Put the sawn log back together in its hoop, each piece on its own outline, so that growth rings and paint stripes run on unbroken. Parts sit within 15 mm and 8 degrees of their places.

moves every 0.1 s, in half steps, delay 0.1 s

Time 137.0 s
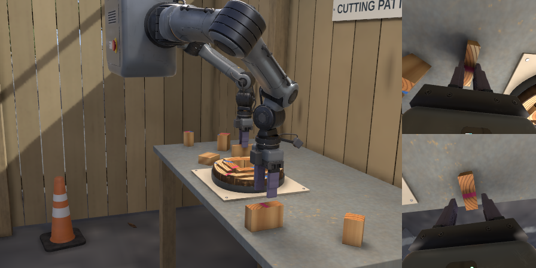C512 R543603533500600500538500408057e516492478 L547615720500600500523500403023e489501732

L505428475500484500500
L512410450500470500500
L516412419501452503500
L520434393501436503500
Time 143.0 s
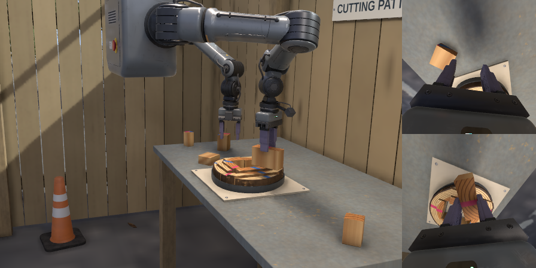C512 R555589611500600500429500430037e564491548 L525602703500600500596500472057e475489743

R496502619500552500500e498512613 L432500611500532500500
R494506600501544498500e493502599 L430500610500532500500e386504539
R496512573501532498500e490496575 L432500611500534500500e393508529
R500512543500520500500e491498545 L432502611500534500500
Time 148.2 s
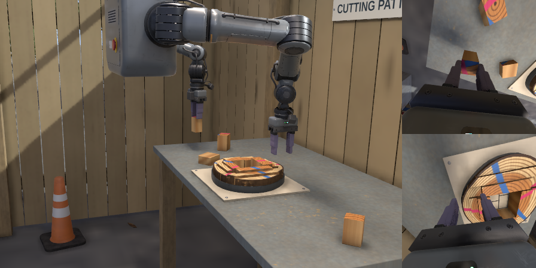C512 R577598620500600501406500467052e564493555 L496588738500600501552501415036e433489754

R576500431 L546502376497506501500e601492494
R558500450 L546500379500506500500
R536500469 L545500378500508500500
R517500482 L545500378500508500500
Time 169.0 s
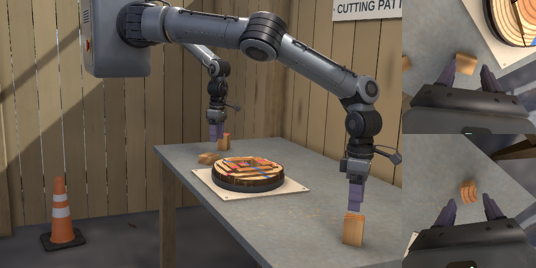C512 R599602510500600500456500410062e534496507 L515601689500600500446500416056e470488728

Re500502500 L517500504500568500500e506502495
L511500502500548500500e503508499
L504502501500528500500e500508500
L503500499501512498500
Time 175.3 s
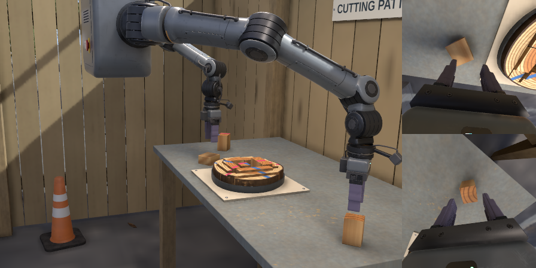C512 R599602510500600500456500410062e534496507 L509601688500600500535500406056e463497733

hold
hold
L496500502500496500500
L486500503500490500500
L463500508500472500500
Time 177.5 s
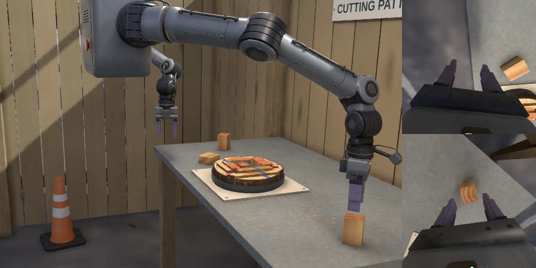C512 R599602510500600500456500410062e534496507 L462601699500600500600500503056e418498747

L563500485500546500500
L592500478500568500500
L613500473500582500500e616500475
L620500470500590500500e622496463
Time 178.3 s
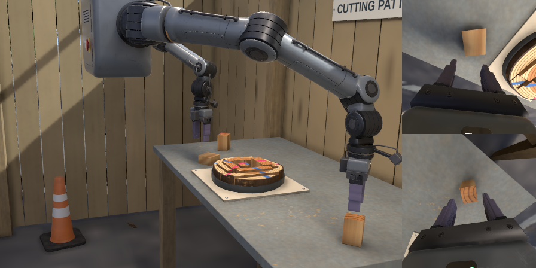C512 R599602510500600500456500410062e534496507 L503601689499600500552500414056e460498734

L532500493501524498500
L511500498501510498500
hold
hold
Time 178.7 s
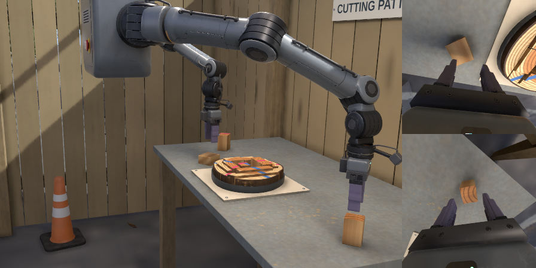C512 R599602510500600500456500410062e534496507 L509601687500600500536500407056e463497732

L493500503500494500500
L485500504500488500500
L462500510500472500500
L437500515500452500500
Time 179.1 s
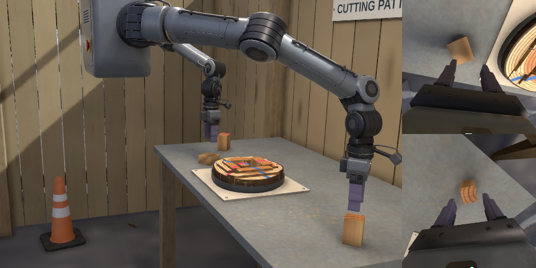C512 R599602510500600500456500410062e534496507 L507601688500600500543500410056e460498734

L408500522500432500500
L387500527500418500500
L380500530500412500500
L380500530500410500500e385496533
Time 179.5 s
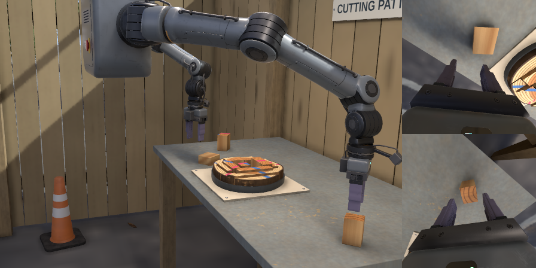C512 R599602510500600500456500410062e534496507 L489601692500600500579500438056e445499741

L395500525499420502500e395492523
L413502521499434502500e409494513
L442502514500456500500
L468500507500476500500
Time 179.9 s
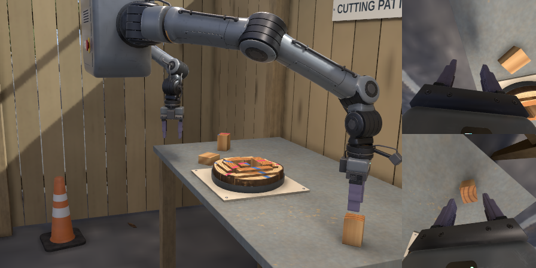C512 R599602510500600500456500410062e534496507 L464601698500600500600500499056e418498747

L489500502500488500500
L497500501
hold
hold
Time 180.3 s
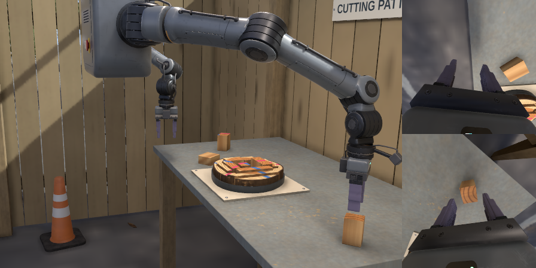C512 R599602510500600500456500410062e534496507 L461601699500600500600500507056e416498747

hold
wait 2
L506500499500504500500
L515500496500512500500
L538500490500528500500
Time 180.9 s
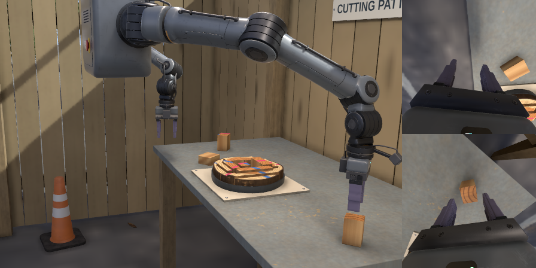C512 R599602510500600500456500410062e534496507 L463601699500600500600500502056e418498747

L562500484500548500500
L590500479500568500500
L609500475500582500500e613498476
L618500472500590500500
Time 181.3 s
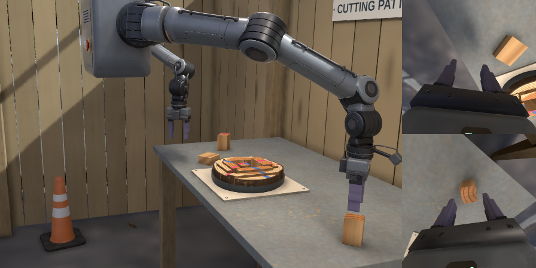C512 R599602510500600500456500410062e534496507 L481601694500600500589500455056e438499744

L617500471500590500500
L606500473500582500500
L590498479500570500500
L561498486500548500500
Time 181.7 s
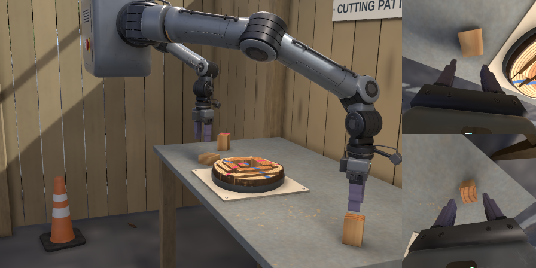C512 R599602510500600500456500410062e534496507 L504601688499600500546500411056e459499735

L534500492498528499500
L514502497498514499500
Le507490497
L500500500501500498500
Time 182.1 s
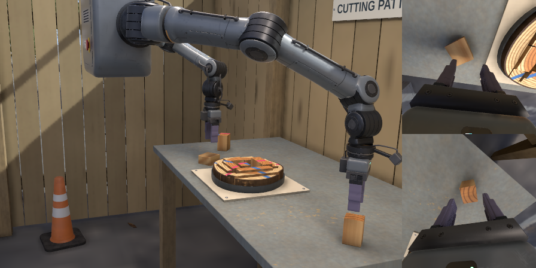C512 R599602511500600500456500410062e534496507 L509602687499600499533500406056e463498732

hold
hold
L500500500
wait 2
L494500501500496500500
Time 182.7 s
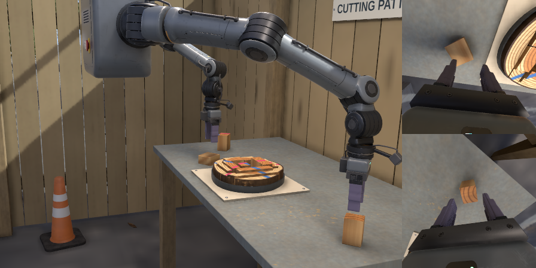C512 R599602510500600500456500410062e534496507 L509601687500600500534500406056e463497732

L489500502500488500500
L469500506500472500500
L450500509500454500500
L428500514500432500500
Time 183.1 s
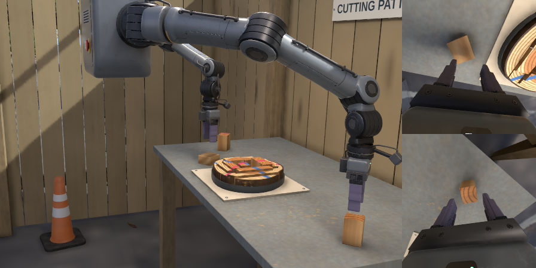C512 R599602510500600500456500410062e534496507 L504601688500600500548500412056e458498736

L412500515500416500500
L404500517499410502500
L404500517499408502500
L407500516502410501500e420500525
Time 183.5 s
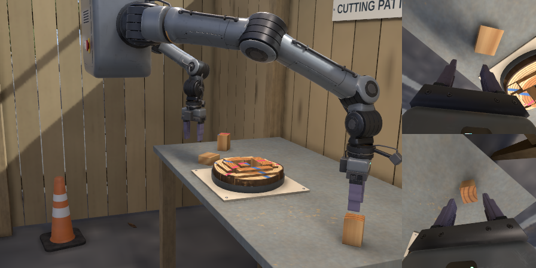C512 R599602510500600500456500410062e534496507 L485601692500600499591500458056e440501743

L412500515502416501500e423494520
L431500513500432500500
L450500509500452500500
L472500505500472500500
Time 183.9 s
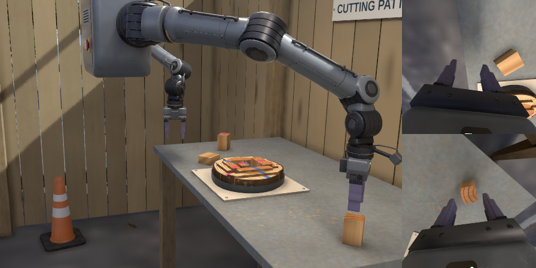C512 R599602510500600500456500410062e534496507 L468601695500600500599500515056e425500746

L489500502499488502500
hold
L500500500500500500500
hold
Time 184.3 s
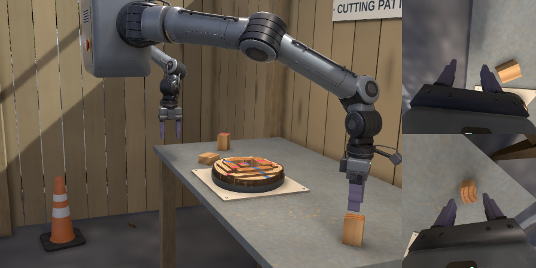C512 R599602510500600500456500410062e534496507 L465601695500600500597500524056e423500746

hold
L504500501500504500500
L513500499500512500500
L531500494500528500500
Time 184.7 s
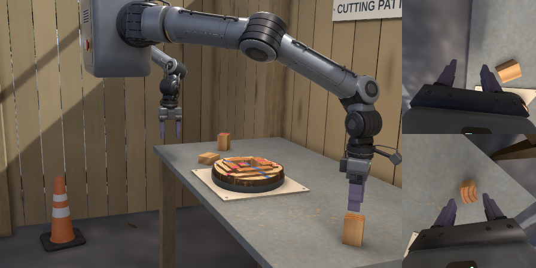C512 R599602510500600500456500410062e534496507 L466601695500600500598500521056e424500746

L550500491500546500500
L574500488500568500500
L589500483500584500500e590496479
L596500481500590500500e594492472
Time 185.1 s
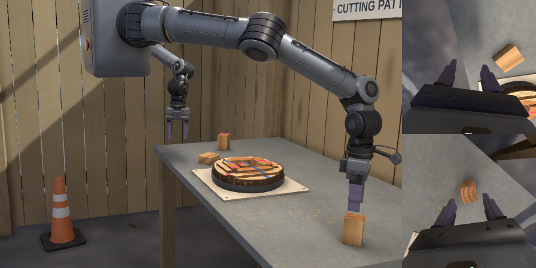C512 R599602510500600500456500410062e534496507 L479601693500600500598500479056e439500743

L598500484500592500500e586492469
L595500485500590500500e579492467
L586500484500584500500e570494465
L571500485498566499500e555492470
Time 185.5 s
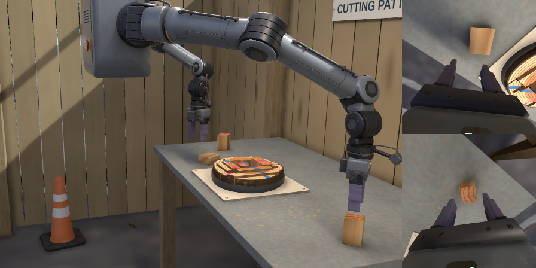C512 R599602511500600500456500410062e534496507 L500601689499600500562501422056e457499736

L550500491499548497500
L527500496501528498500
L510500500500512500500
L503500499
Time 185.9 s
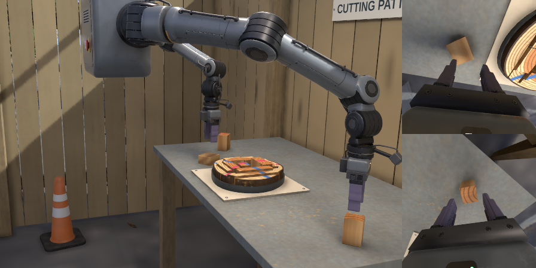C512 R599602510500600500456500410062e534496507 L509601687500600500535500406056e463498732

hold
hold
L494500501500496500500
L485500504500488500500
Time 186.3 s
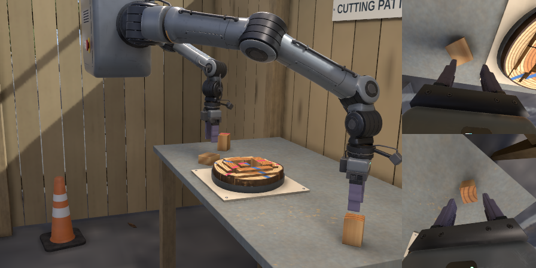C512 R599602510500600500456500410062e534496507 L509601687500600500535500406056e463498733

L462500510500472500500
L437500515500452500500
L409500523500432500500
L390500526500418500500
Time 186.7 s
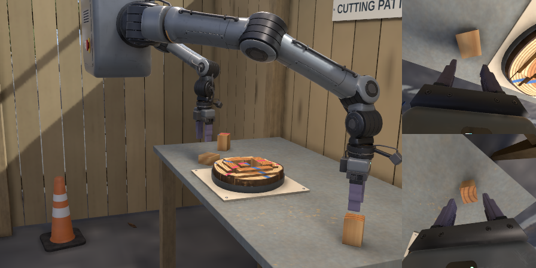C512 R599602510500600500456500410062e534496507 L496601691500600500566500425056e451499739

L382500528502412501500
L382502528502410501500e390498534
L393502526500418500500e392494523
L410500521500432500500e405492515
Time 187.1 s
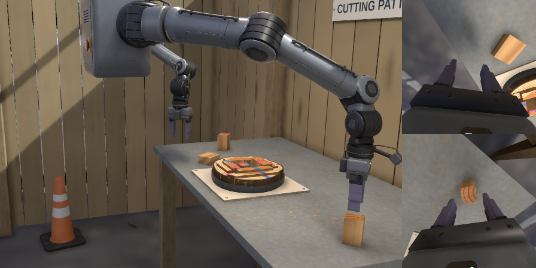C512 R599602510500600500456500410062e534496507 L470601697500600500598500481056e427499746

L439500514500452500500e435492506
L467500506500474500500
L488500504500488500500
hold
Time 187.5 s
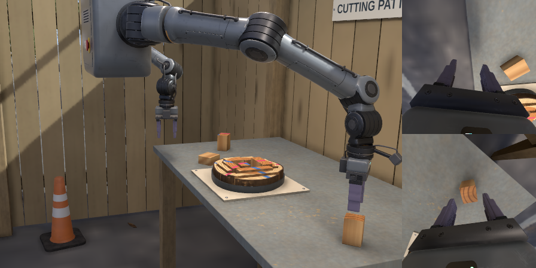C512 R599602510500600500456500410062e534496507 L461601699500600500600500505056e417498747

L500500500
hold
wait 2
L506500499500504500500
L515500496500512500500
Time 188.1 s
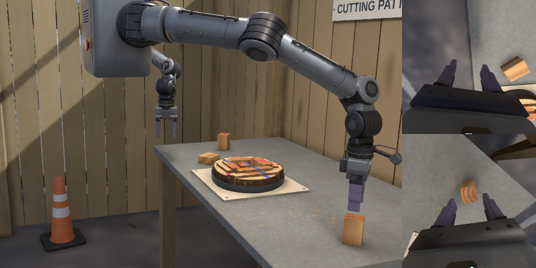C512 R599602510500600500456500410062e534496507 L461601699500600500600500505056e417498747

L537500492500530500500
L563500485500548500500
L591500480500566500500
L610500474500582500500
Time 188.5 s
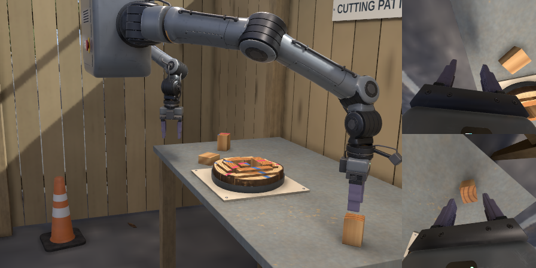C512 R599602510500600500456500410062e534496507 L472601696500600500597500477056e431500745

L617500471500590500500e617494466
L618500472500590500500
L606498476500582500500
L588500478500570500500
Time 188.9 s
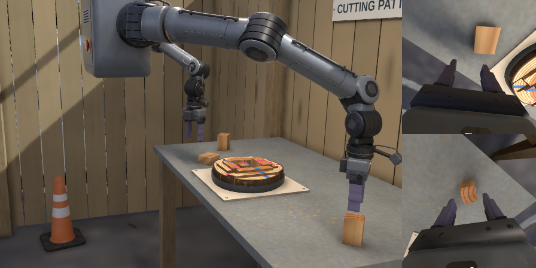C512 R599602510500600500456500410062e534496507 L497601690500600500562500422056e455499737

L561500486500548500500
L534500492500526500500
L514500497500512500500
hold
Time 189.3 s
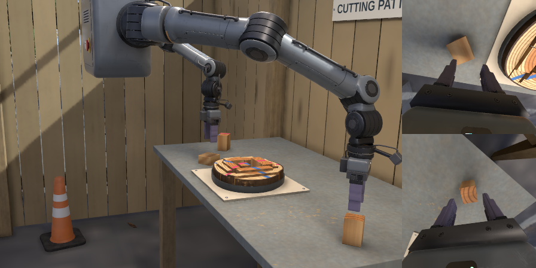C512 R599602510500600500456500410062e534496507 L509601688499600500535500406056e462498733

hold
hold
L500500500
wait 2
L494500501500496500500
L485500504500490500500
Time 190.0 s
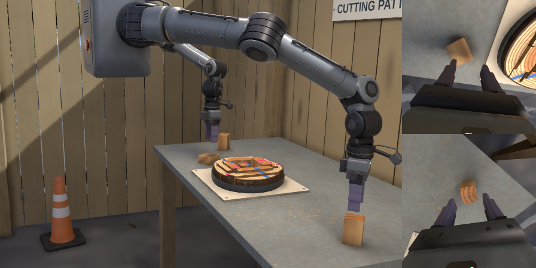C512 R599602510500600500456500410062e534496507 L509601687499600500535500406056e462498733

L463500508500472500500
L439500514500452500500
L412500522500432500500
L393500529500418500500e409500542
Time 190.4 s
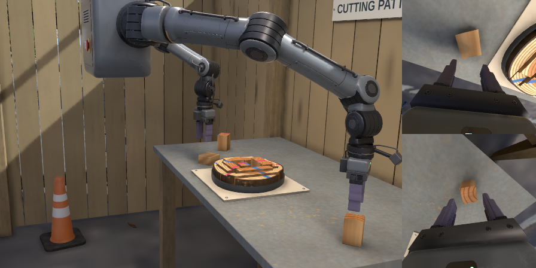C512 R599602510500600500456500410062e534496507 L499601690500600500559500419056e456499736

L383500529500410500500
L384500528500410500500
L393502526500418500500
L409502523500428500500
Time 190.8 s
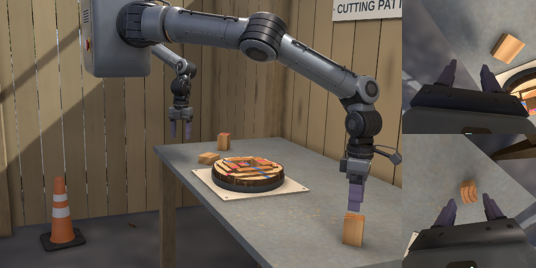C512 R599602510500600500456500410062e534496507 L471601697500600500598500480056e427499746

L438500516500450500500
L464500510500470500500
L485500504
L496500499500496500500
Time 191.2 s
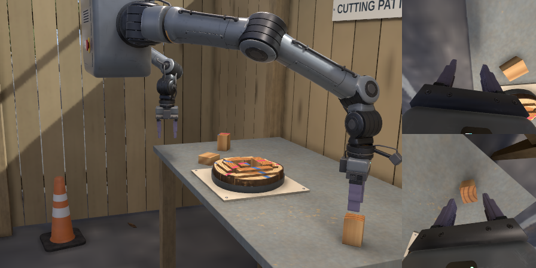C512 R599602510500600500456500410062e534496507 L461601699501600500600499507056e415499747

hold
hold
hold
L506500499502506501500
L514500497502512501500
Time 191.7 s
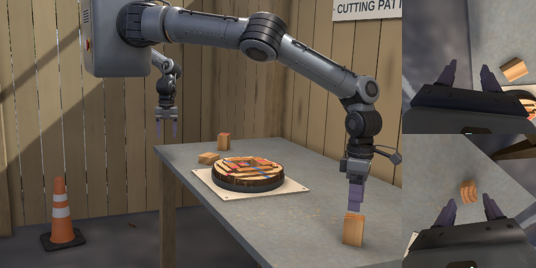C512 R599602510500600500456500410062e534496507 L461601699501600500600499507056e416499747

L537500492500528500500
L563500485500548500500e571500495
L592500478500568500500e601498487
L610500474500582500500
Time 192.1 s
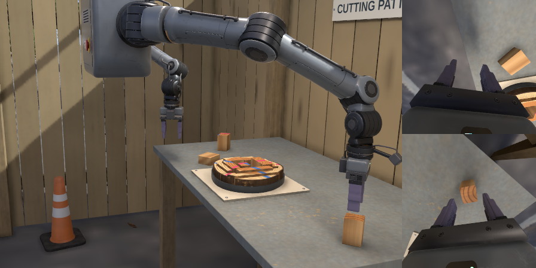C512 R599603510500600500456500410062e534496507 L472601697500600500598500479056e432499745

L617500471500588500500
L617500471500590500500
L607500474500582500500
L588500478500568500500e579488459
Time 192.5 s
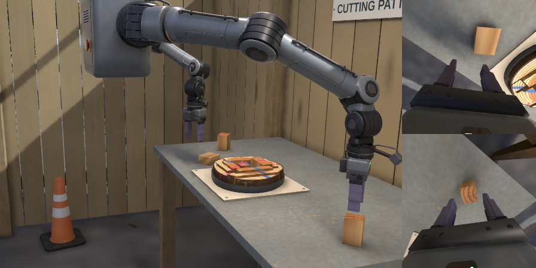C512 R599602510500600500456500410062e534496507 L498602690500600500563500423056e455500737

L558500486500546500500e552490470
L533498494500526500500
L512500496
hold
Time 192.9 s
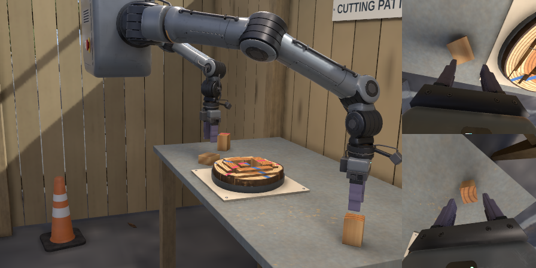C512 R599602510500600500456500410062e534496507 L509601688499600500537500407056e463498732

L499500502500500500500
L499500502
hold
hold
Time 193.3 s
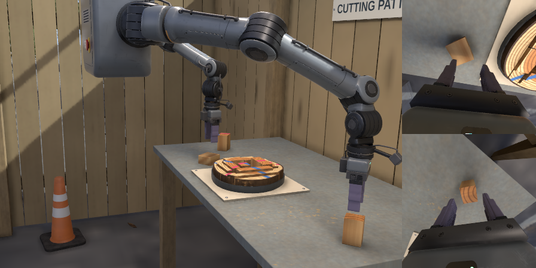C512 R599602510500600500456500410062e534496507 L509601688499600500536500407056e463498732

L494500501500496500500
L485500504500488500500
L462500510500472500500
L437500515500454500500
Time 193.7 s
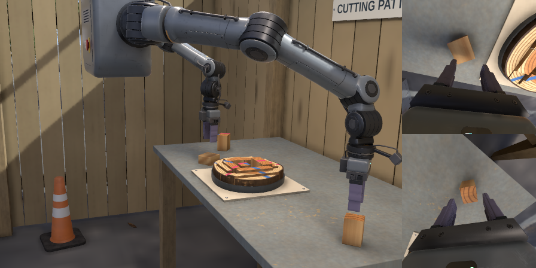C512 R599602510500600500456500410062e534496507 L507601688499600500543500410056e461498733

L408500522500434500500
L387500527501418498500
L378500530500410500500e388502540
L380500530500410500500e385494533
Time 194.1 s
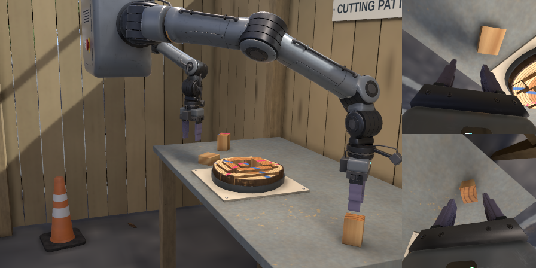C512 R599602510500600500456500410062e534496507 L482601694500600500588500452056e438500744

L394502524500420500500e396492521
L414502519500434500500e409494513
L445500513500456500500
L469500506500478500500
